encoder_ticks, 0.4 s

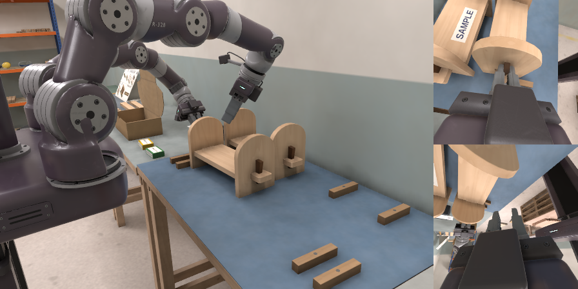R joints -11 26 56 26 -152 -84 -126, 487 3 239, -29 41 -86, -76 -65 -6, 27. L joints 28 66 17 45 -137 -82 45, 541 274 122, 1 -76 -66, -100 -1 0, 11. Torso joints 760. Base. Camera -19 -760 476, 49 81 -33, 85 -53 -5
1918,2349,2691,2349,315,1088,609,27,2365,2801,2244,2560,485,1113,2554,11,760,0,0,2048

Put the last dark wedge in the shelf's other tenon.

1918,2352,2688,2348,315,1086,610,27,2364,2819,2242,2550,486,1119,2551,0,760,0,0,2048
